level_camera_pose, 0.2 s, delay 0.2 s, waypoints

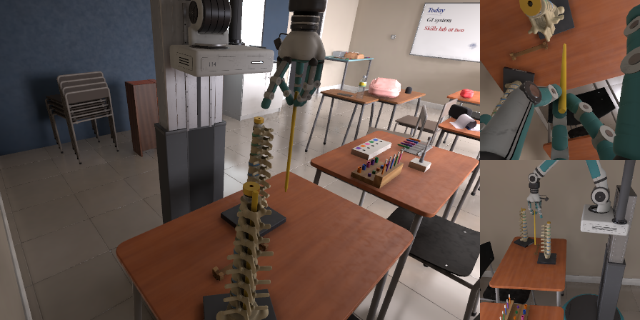R 140 162 663, 1 100 -3, 86 -3 -50, 4, tips 0 -10 147, 101 -33 139, 7 10 147, -4 6 146, -98 -32 140. Base. Camera 574, 2 44 90, 100 -5 0
R535541416501600497586497450004t500500500i500500500m500500500r500500500l500500500 B500500500

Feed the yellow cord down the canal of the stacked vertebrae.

R535512421503600495599496488000t501506497i492503505m496493496r503497498l507503504 B499499500
